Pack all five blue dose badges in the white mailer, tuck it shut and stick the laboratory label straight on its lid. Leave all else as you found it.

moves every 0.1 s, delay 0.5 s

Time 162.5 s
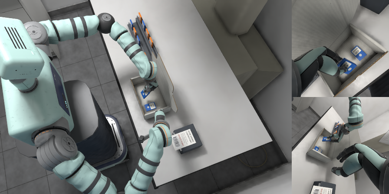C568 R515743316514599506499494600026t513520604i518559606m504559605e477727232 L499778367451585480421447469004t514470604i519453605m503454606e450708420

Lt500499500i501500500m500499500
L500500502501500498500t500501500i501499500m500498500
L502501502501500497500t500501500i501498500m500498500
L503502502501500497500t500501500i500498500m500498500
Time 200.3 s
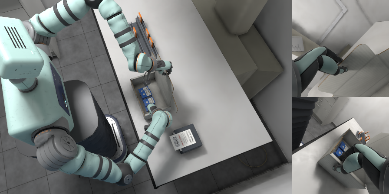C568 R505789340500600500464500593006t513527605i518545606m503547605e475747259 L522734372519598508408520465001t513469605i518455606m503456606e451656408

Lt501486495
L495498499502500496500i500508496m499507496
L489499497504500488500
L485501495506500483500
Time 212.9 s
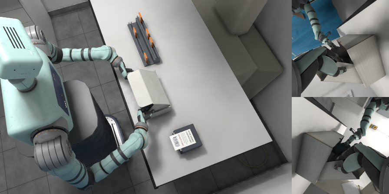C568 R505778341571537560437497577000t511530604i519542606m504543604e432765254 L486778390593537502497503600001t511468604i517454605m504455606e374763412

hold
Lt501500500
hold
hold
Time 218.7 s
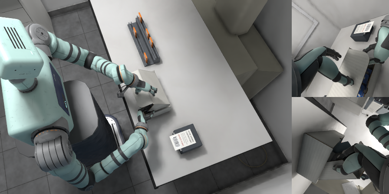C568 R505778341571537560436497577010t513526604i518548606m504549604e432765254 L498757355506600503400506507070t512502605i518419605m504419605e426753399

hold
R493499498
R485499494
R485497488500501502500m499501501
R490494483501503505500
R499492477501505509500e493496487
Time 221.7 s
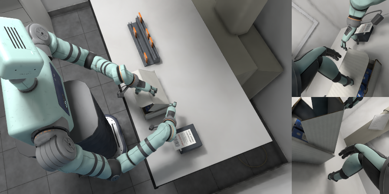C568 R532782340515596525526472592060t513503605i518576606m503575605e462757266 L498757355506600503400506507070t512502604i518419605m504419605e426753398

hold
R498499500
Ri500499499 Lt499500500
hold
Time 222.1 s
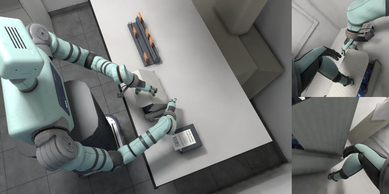C568 R530791348507597525534475590060t513503605i518576606m503575605e462758274 L498757355506600503400506507070t513502604i518419605m504419605e426753398

L497504499501499498500e499499507
L496512498502498494500t500499500e497498517
L497517498503498492500e497496523
L498517500503499492500e498496521
R499498500 L500515501503500492500
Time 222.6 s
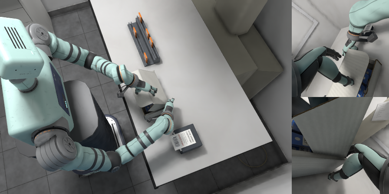C568 R528792348507597525534474590060t513503605i518576606m503575605e460759273 L498757355506600503400506507071t513502604i518419605m504419605e426753398

Ri500500501 L502515502503500493500i500501500
L504514502502500493500t501498501
L505514502502500493500
L505512503502500494500
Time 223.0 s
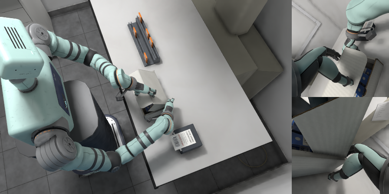C568 R528792348507597525534474590060t513503605i518575605m503575605e460759273 L497762354513599506401513505070t512502604i518419605m504419605e425752404

L505510503502500495500t500496501i500501500
Ri500498500 L504509502502500496500t500495501
L503508502501500497500
L502508502t499495501
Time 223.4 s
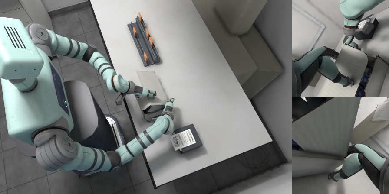C568 R528792348507597525534474590060t513503605i518576605m503575605e460759273 L499768355524596511403524505072t513504604i518419605m504419605e423752409

Ri501499500 L501509501499500502500t499494500
L500510500498500504500
L498509499498500506500
L494505498497501508500i501505502
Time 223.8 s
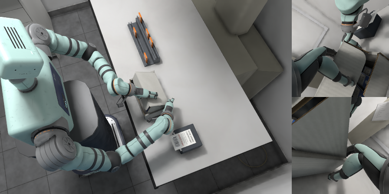C568 R528791348507597525534474590060t513503605i517576606m503575605e460759273 L501773356531594514405531506072t513504604i518419605m504419605e422752411

L491500497497501509500i501506502e501499499
L491499496496500510500t498495501i501507502m500502500e503499497
L494501497496500512500i501509502
L496503499495501514500i501510502m500504500
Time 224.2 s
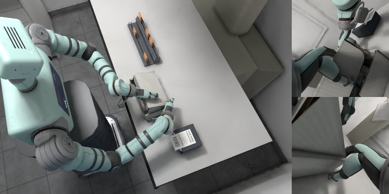C568 R528791348507597525534474590060t513503605i518576605m503575605e460759273 L501777356530595513405529506073t513503604i517416604m504419605e421752411

Ri499500500 L498504499495501514500i501510502
L498505499495500513500i501510501m501505500
L498505500495500513500m501505501e509494499
L499505500496501511500t498496501e511491502
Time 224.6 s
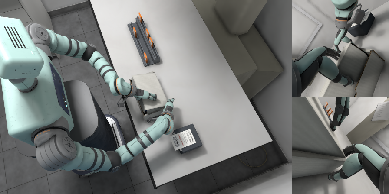C568 R528792348507597525534474590059t513503605i518575605m503575605e460759273 L498778355519598507402518505074t514502604i517415605m503417605e421752410

L500503500497501509500t499499500e509493501
L499502500498500506500t500503500i500498500
L499502500t501504499i500495499
Li499494499
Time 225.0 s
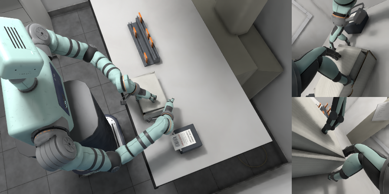C568 R528792348507597525534474590059t513503605i518575605m503575605e460759273 L497780354500600500400500504071t513502605i518418606m503417605e424752408

hold
hold
R502489498501502499500 L498491501i500499500
R504478495503503499500t500501500i500498500m500497500 L497481505t500502500i500498500m500499501
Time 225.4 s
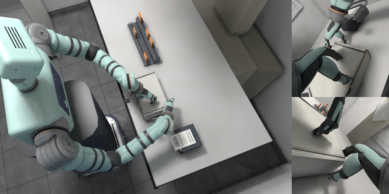C568 R528792348507597525534474590059t513503605i517575605m503575605e460759273 L497781354488599495401488505063t512499605i518425606m503420605e427749409

R503473492505504498500t500507500i500492500m500492500 L496478518498502501500t500505500i500494500m500493500
R501472488506505497500t500511500i500488500m500488500 L493480533496504502500t500505500
R495476480509507495500t500510500i500488500m500488500 L491484544494505502500
R490480472512509494500t500510500i500489500m500489500e468512482 L490488550494505501500
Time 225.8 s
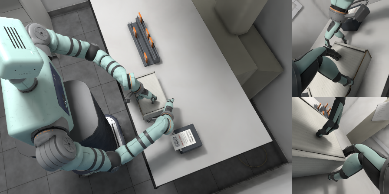C568 R528792348507597525534474590059t513503605i517575605m503575605e460759273 L497782354488599495401488505069t512502604i517420605m504420605e427749409

R487483467513510494500t500509500i500495500m500495500e461513482 L489489553494505501500m500499500
R486484465513511493500t500503500i500496500m500496500 L489489552494506502500
R487487464513511493500t500504500 L490490551494506502500
R488491464513511494500t500503499i500496499 L492490549494505501500
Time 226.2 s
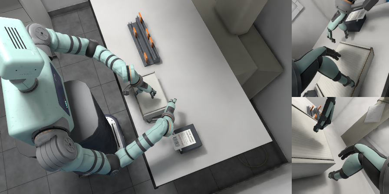C568 R530781345512595531539467586048t513508605i517568605m503569605e459759269 L495774362486599492401487508079t512506604i518414605m504416606e425747416

R492498465514511494500t500502500i500499500 L493492539496504501500
R495506466514511493500t500501500e465501494 L495494527497503501500
R499513465514511493500e470501500 L497496513
R501518464513511493500e476501502 L499498504
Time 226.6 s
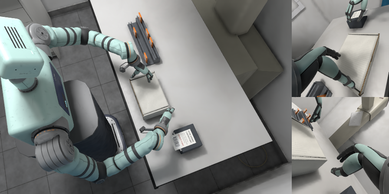C568 R526773331526586545547448572028t513518605i517559605m503559605e443764261 L491769384484597484402486518081t512507604i517414605m504414606e414743432

R502521465513512494500e482502507
R503520467512511494500e488503515
R502515474510509495500e493503519 L499499499
R501510483507507496500e497502517
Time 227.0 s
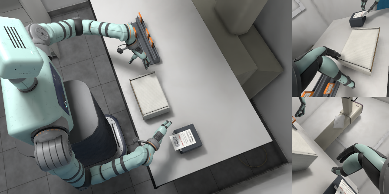C568 R523772317541572556551431551024t513520605i517557605m503558605e427766255 L487766401481596478404487525081t512507604i517414605m504414606e406738441

R500504492e499501510
R499500498501501499500e500501504
R499499499
hold
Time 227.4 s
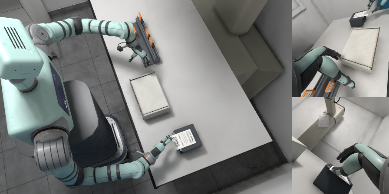C568 R525780301557556560551419527024t513520605i517557605m503558605e418766258 L487765402481596478404487525081t512507604i517414605m504414606e406738442

hold
hold
hold
hold
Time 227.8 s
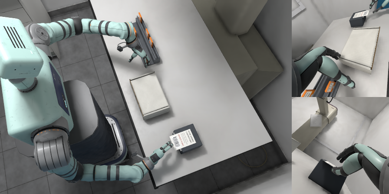C568 R525783297563550560549415519024t513520605i517557605m503558605e417767263 L487766403481596478404487525081t512507604i517414605m504414606e406738441

L500499499
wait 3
R505502502
R510505503
R512505504 L499499500
R512503505t500504500i500497500m500498500
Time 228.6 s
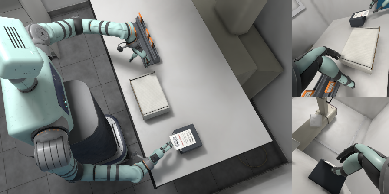C568 R525783297563550560549415519024t513520605i517557605m503558605e417767263 L487766402481596478404487525081t512507604i517414605m504414606e406738441

R511501504t500506500i500494500m500495500
R509500503
R505499501t500501500i500499500m501500500
R501499500t500505499i500497499m500499500
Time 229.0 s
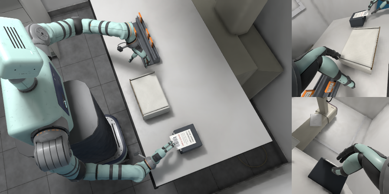C568 R529785298563549560549415519024t513520605i517557605m503558605e420767264 L487766402481596478404487525081t512507604i517414605m504414606e406738441

Rt500501500i501499500m500498500
Rt500504499i500497499m500499500
Rt499501500i500499500m500498500
Rt499504500i500496500m500495500
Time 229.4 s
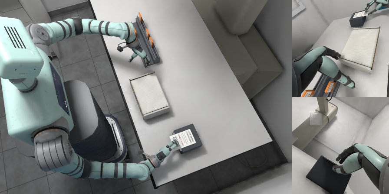C568 R533786300563550560549415519015t513526605i517552606m503553605e425768266 L487766402481596478404487525081t512507604i517414605m504414606e406738441

hold
Rt500504500i500496500m500495500
Rt500504500i500495500m500495500
Rt500505500i500495500m500499500
Rt500501499i500497500
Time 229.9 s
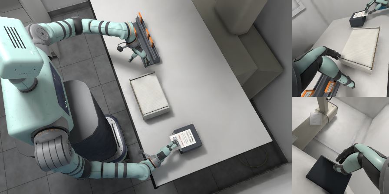C568 R533786300563550560549415519010t513528604i517550605m503552605e426768266 L487766402481596478404487525081t512507604i517414605m504414606e406738441

Rt501504498i500499498m500498498
Ri500499498
hold
Ri500499500
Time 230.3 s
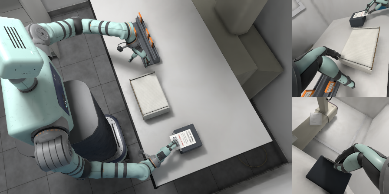C568 R533786300563550560549415519003t512531605i518545606m503548606e426768266 L487766402481596478404487525081t512507604i517414605m504414606e406738441

hold
hold
R496493498m500497499
R492486497
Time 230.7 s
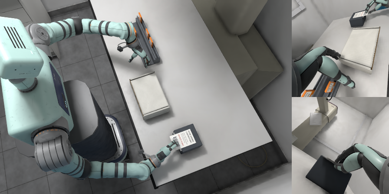C568 R533786300563550560549415519001t513533604i518545604m503548605e426768266 L487766402481596478404487525081t512507604i517414605m504414606e406738441

R490479495m500498500e488497481
R490473496t500501500i500498499e490495473
R490465497
R491457498
R489457506
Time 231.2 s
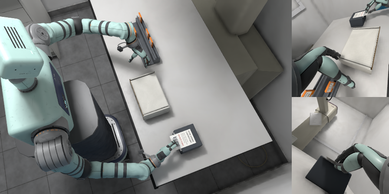C568 R533785300563550560549415518000t512534604i518545605m503547605e425767265 L487766402481596478404486525081t512507604i517414605m504414606e406738441

R486463517
R483476531e508487469
R482490542e520486471
R483496546e530487478
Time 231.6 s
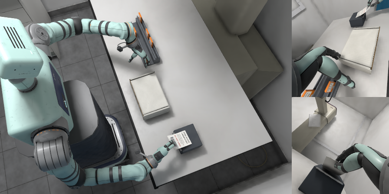C568 R529773298563550560550415519000t513534604i518544605m503546605e420766255 L487766402481596478404487525081t512507604i517414605m504414606e406738441

R483497546
R482499545
R482499545
R482498546
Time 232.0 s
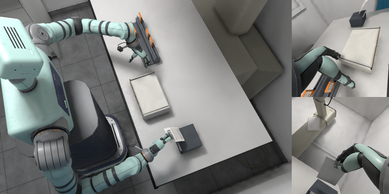C568 R523759306563550560550415519000t513534604i518544605m503546605e421760239 L487766402481596478404487525081t512507604i517414605m504414606e406738441

R482498546e506513531
R482499545e502514535
R482499545e499513537
R483500544e497510539
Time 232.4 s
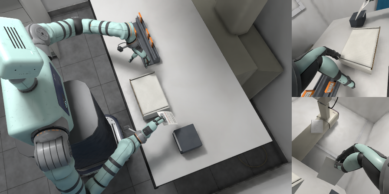C568 R516758326563550560549415518000t513534604i518544605m503546605e433758236 L488766402481596478404486525081t512507604i517414605m504414606e406738441

R484502542
R487503533e502504526
R491502521e509501514
R495501509e508499505
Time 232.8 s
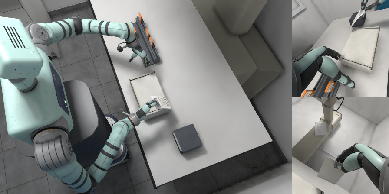C568 R507758346563550560549415518000t513534604i518544605m503546605e435763250 L487766402481596478404487525081t512507604i517414605m504414606e406738441

hold
hold
hold
hold
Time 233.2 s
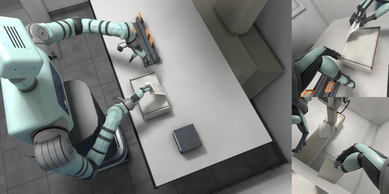C568 R501760364563550560549415518000t513534604i518544605m503546605e433767266 L487766403481596478404487525081t512507604i517414605m504414606e406738441

hold
hold
R500499499
hold
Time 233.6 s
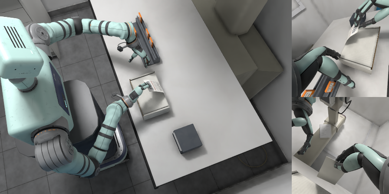C568 R500760367563550560549415519000t513534604i518544605m503546605e435767267 L487766402481596478404487525081t512507604i517414605m504414606e406738441

hold
R501499499500501503500
R502499499500503507500e507500502
R502500500500504511500e513498503
R502502501500505514500e514498504
R501503500500504512500e511498504
R498505499500503509500e506499502 L500499498
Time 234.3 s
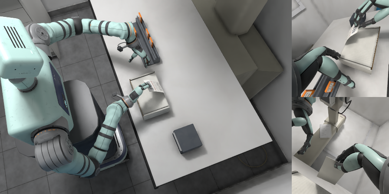C568 R500760367563550560549415519000t513534604i518544605m503546605e435767267 L487766403481596478404487525081t512507604i517414605m504414606e406738441

R493508497e498500499 L502501492
R489511495 L505503486
R489514494 L507504482
R489514495500500500500 L507505481
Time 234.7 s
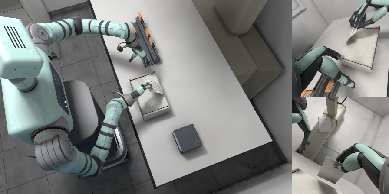C568 R501762367557559556563424516000t513534604i518544604m503546605e440766268 L487766403481596478404487525081t512507604i517414605m504414606e406738441

R490514496 L508505481e510508487
R491515497 L507506481e510508486
R492516497 L507507480e510507486
R493516497 L507509479
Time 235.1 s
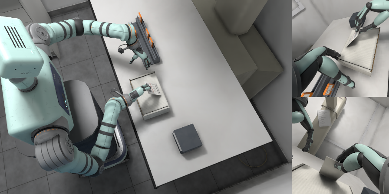C568 R498766366554564555569429514000t513534604i518544604m503546605e439766267 L489767400481596478404487525081t512507604i517414605m504414606e408739440

R494516497 L508512476
R495513498 L508513474
R497507499 L506512476
L505510481
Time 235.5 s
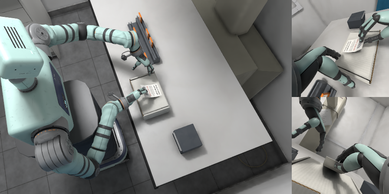C568 R494773365554564555569429514000t513534604i518544604m503546605e434767266 L492770392481596478404486525081t512507604i517414605m504414606e413742435

L502505489
R500498499
Rm500499499
hold
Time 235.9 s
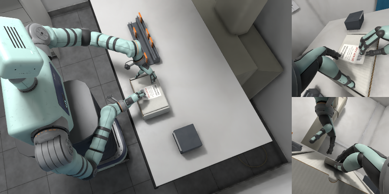C568 R492780364554564555569429514000t513534604i518544604m503546605e432767265 L496776382481596478404486525081t512507604i517414605m504414606e417745428

L499499499
L499503499
L500506499
Ri499500500 L500505500
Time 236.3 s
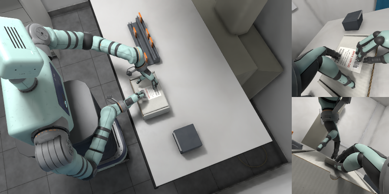C568 R492781364554564555569429514000t513533604i518544604m503546605e432767265 L498779377481596478404486525081t512507604i517414605m504414606e419746424

L499505500
Lm499498500
hold
L497500498500497499500
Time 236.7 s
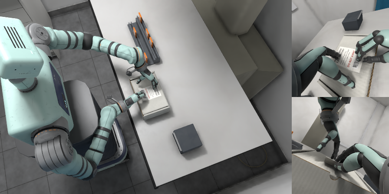C568 R492781364554564555569429514000t513533604i518544604m503546605e432767265 L498780376481596478404487525081t512507604i517414605m504414606e419747424

L494496497499493496500m498497501
L487495493499491492500
L479495489499489490500m500500501
L478499488498489489500m501501500
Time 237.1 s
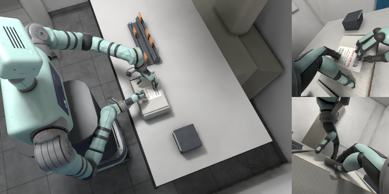C568 R492781364554564555569429514000t513533604i517544605m503546605e432767265 L498780377483596478404488525080t512507604i517414605m504415605e418747424

L483504489498489488500
Rm500498500 L491509492499489488500
L497511495500489489500
L501509498500493493500
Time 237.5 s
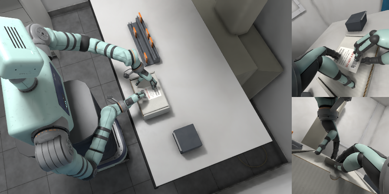C568 R492781364554564555569429514000t513533604i517544605m503546605e432767264 L496780375492597476401496517081t512507604i517414605m503413605e412751423

Rm500499499 L503506500500498497500
Rt500501500 L502505500
Rt500499500i500501500m500501500 L500505500
Ri500502500m500502500
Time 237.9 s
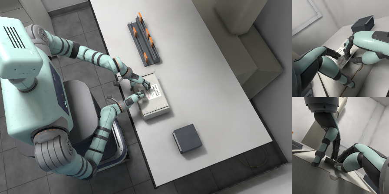C568 R492781364554564555569429514000t512533604i517544605m503546605e432767264 L490782370513596474401514499081t512507604i517414605m504414605e398759417

R500498500t500498500i500503500m500503500 Lm499501501
R500497500t500497500i500503500m500503500
Rt501493500i500506500m500506500
R499497499t501491500i500508501m500507501 Lm498501501
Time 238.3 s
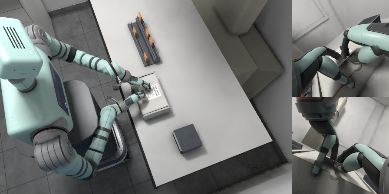C568 R492781363554564555569429514000t512533604i517544605m503546605e432767265 L491784370522594475402521493081t513508604i517414605m504414605e394762413

R497495499t502491500
R494492498t502493500i501505501 Lm498502501
R491490496t503495500 Lm498501502
R488488495 Lm497501502
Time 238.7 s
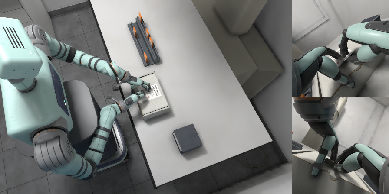C568 R492781364554564555569429514004t512531604i517547604m503548605e432767265 L491785370523594475403522493081t513508604i517414605m504413604e393762413

R486486495t503498499 Lt500495502
R483483494t504500499 Lt500491503
R484482492t501501500i500503500m500503500 Lt500495502m497502501
R493482487t499496501i500508500m500508500 L501503501t500494502i500503501m499504500
